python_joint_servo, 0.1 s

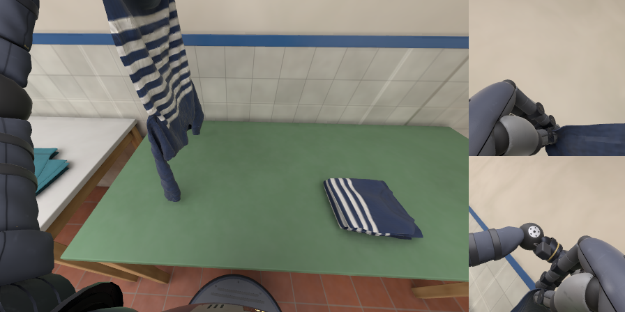R joints 135 6 -82 80 -97 39 -131, 449 231 586, 41 58 -71, 40 58 70, 0, tips 15 39 125, 20 54 127, 7 52 127, -13 47 122, -27 49 109. L joints 110 40 -61 50 118 -50 -32, 704 263 588, 63 -53 -57, -44 37 -82, 0, tips 14 -45 125, 22 -51 126, 4 -53 127, -12 -47 122, -27 -49 109. Torso joints 608. Head 7 46. Camera 130 10 521, 69 8 -72, 12 -99 0
right.servo_j([2.365, 0.108, -1.424, 1.403, -1.696, 0.677, -2.286])
right.gripper.move(0.000)
right.move_thumb(0.015, 0.039, 0.125)
right.move_index(0.020, 0.054, 0.127)
right.move_middle(0.007, 0.052, 0.127)
right.move_ring(-0.013, 0.047, 0.122)
right.move_little(-0.027, 0.049, 0.109)
left.servo_j([1.927, 0.704, -1.057, 0.871, 2.063, -0.871, -0.554])
left.gripper.move(0.000)
left.move_thumb(0.014, -0.045, 0.125)
left.move_index(0.022, -0.051, 0.126)
left.move_middle(0.004, -0.053, 0.127)
left.move_ring(-0.012, -0.047, 0.122)
left.move_little(-0.027, -0.049, 0.109)
torso.move(0.608)
head.move(0.122, 0.798)

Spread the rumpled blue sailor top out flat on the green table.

right.servo_j([2.365, 0.110, -1.425, 1.407, -1.700, 0.676, -2.281])
right.move_thumb(0.019, 0.076, 0.107)
right.move_index(0.019, 0.032, 0.117)
right.move_middle(0.005, 0.039, 0.120)
left.servo_j([1.925, 0.707, -1.059, 0.877, 2.061, -0.867, -0.550])
left.move_thumb(0.019, -0.078, 0.108)
left.move_index(0.019, -0.032, 0.117)
left.move_middle(0.005, -0.041, 0.120)
left.move_little(-0.027, -0.048, 0.109)
